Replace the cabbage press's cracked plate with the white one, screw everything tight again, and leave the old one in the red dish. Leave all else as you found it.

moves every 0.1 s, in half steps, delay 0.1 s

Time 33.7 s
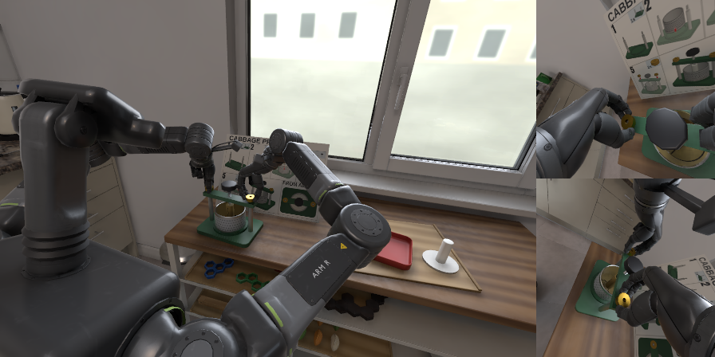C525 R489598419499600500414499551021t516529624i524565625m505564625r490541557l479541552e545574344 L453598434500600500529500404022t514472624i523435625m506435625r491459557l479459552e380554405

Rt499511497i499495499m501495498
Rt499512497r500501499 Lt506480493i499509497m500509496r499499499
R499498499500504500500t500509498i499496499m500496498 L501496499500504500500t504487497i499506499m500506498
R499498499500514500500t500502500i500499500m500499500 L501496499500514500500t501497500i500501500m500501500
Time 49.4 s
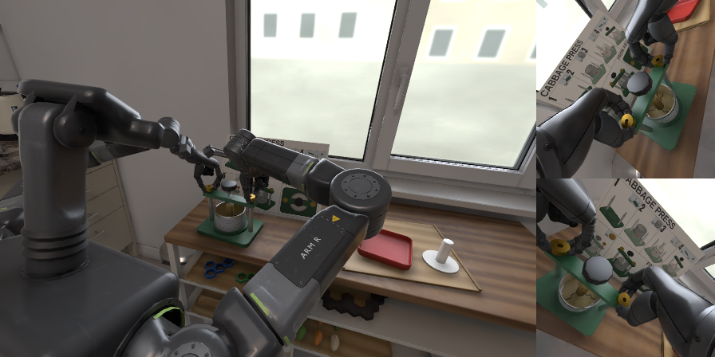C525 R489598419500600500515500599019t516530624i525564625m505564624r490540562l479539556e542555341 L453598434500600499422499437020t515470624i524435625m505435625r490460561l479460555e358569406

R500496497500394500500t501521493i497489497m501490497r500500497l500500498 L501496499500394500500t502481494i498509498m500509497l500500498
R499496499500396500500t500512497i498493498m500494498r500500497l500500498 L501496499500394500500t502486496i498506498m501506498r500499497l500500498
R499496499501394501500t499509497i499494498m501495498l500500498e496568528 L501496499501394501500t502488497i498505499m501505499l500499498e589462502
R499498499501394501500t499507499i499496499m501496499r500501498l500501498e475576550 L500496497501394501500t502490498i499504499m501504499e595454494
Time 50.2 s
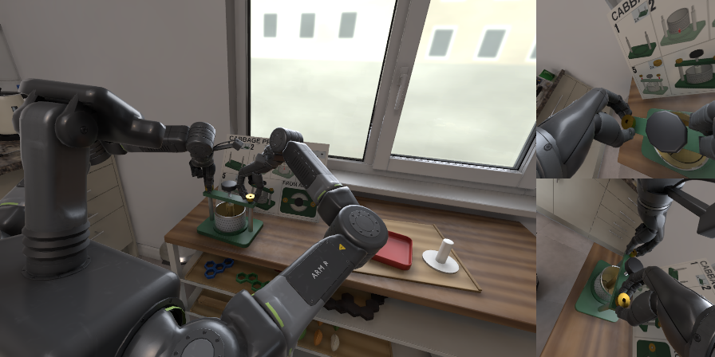C525 R489597420499600500413500550022t515528625i524565625m506565625r490541557l479541552e544576345 L453597434500600500531500405022t514472625i524435625m506435625r490458556l478458551e381553405

Lt503494498i499502499m500502499r500499500
Rr500501499 Lt503492498i499503499m500503499r500500501
Rt500514496i498493498m500494498 Lt503489498i499505499m500504499
Rt501517495i498491497m500493497 L500496497t503485496i499507498m500506498
Rm500492497 Lt503483495i499508498m500507497
Rt501517495 Lt503485496r500499499
Rt500513496i499494498m500495498 Lt503487496i498507498
Lt503486496
Ri498493498 Lt503485496i498508498
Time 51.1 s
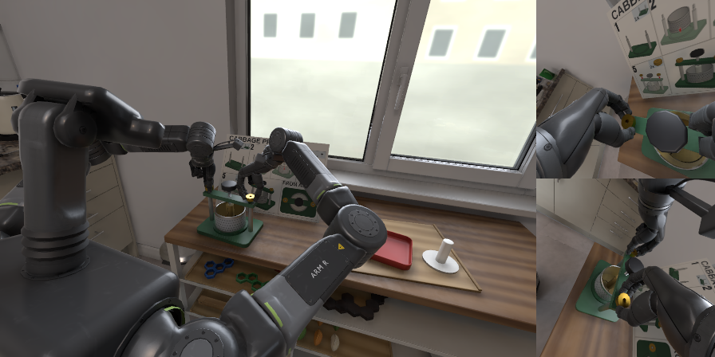C525 R489598420500600500413500550021t515528624i524565625m506565625r490543556l478541551e544576345 L453598434500600500531500405022t515471624i524434625m506435625r490457556l478458551e382553405

R500496497500502500500t500510498i499495499m500496499 L500496497500502500500t502489497i499506498m500505498
R500496497500512500500t500503500i500499500m500499500 L500496497500512500500t501497500i500502500m500501500
R500498497500530500500t500499500i500501500m500501500 L500496497500528500500t500501500i500499500m500499500
R500498497501562499500t500499500i500501500 L500496497500560500500t500501500i500499500m500499500
R500498497500588500500t501498500i500502500m500502500 L497498497500588500500t500502500i500498500m500499500e423522502
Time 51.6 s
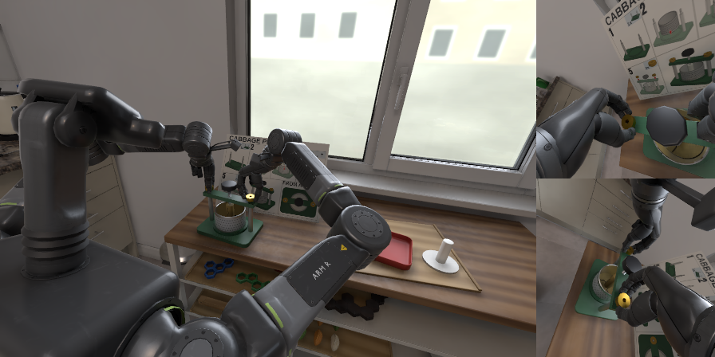C525 R489598419500600500422500562025t515527624i524566625m506566625r490543556l478541551e546575344 L453597434500600500517500401025t515473625i524433625m506433626r490457556l478458551e379553405

R497496497500600500500t501498500i500502500m500502500 L496498498501600499500t500502500i500497500m500498500
R496496498500604500500t500496500i500504500m500504500r500499502l500499502 L496498498501604499500t500505500i500495500m500495500r500501502l500501501
R497498500500604500500m500504500r500499504l500499503 L499498499500604500500i500497500r500502503l501502503
R499498499500604500500e465454524 L499500499499604499500i500498500m500498500r500502507l501503504e453542499
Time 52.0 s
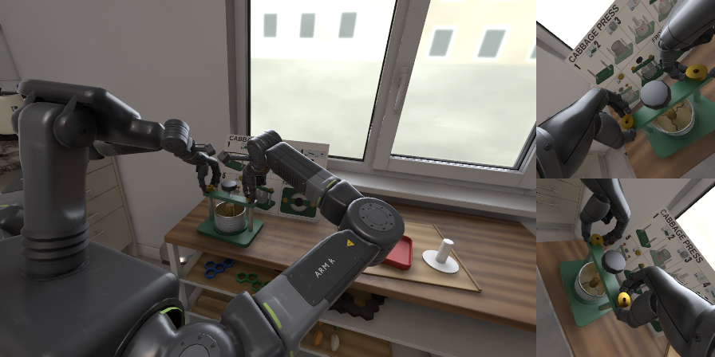C525 R489597419500600500480500598031t515524624i524570625m506570625r490542557l478541552e548568340 L453597434499600500449500414032t515477625i524429625m506429625r490457557l478459552e364559405

R499498499500606500500i499501500r500499506l501499505 L499500499499606499500r500500504l500501505
R499496499501604499500r500500504l500500503 L497498500499604499500r500500503
R499498499500606500500r500500503l500500503e427466551 L500498500499604499500r500500502l500500503e522558518
R500498497499610499500r500500502l500500502e413456550 L501498499499608499500
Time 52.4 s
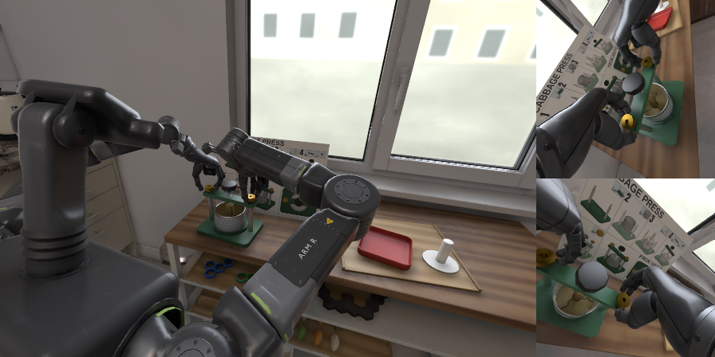C525 R489597419500600500551500586034t515522624i524571625m506572625r490541563l478540557e539560346 L453597434499600500405499470035t515478625i524428625m506428625r490459562l478460557e358568405

R500498497499596499500e416450539 L500500497500598500500r500500502l501500502
R499496496499558499500r500500502 L500496497501558499500e541518512
Rr500499501l501500501e480486505 L502498496501520499500
Rr500499501 Lr500501501
